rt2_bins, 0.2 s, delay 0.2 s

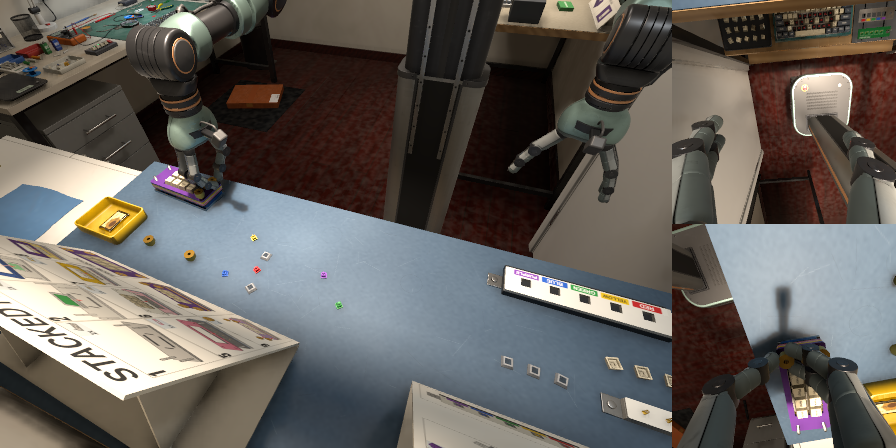R 372 -354 46, 0 0 -100, 98 -19 0, 6, tips 0 -13 145, 12 9 146, -12 12 147. L 173 263 62, -1 -1 -100, -13 -99 1, 126, tips 0 75 145, 12 -74 147, -12 -74 147. Base. Camera 749 74 471, -61 -27 -75, -37 93 -3

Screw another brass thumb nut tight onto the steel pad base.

0 129 129 128 128 128 43 255 128 129 127 128 128 128 128 127 127 128 128 128 128 128 128 0 128 128 128 128 128 128 128 128 128 128 128 128
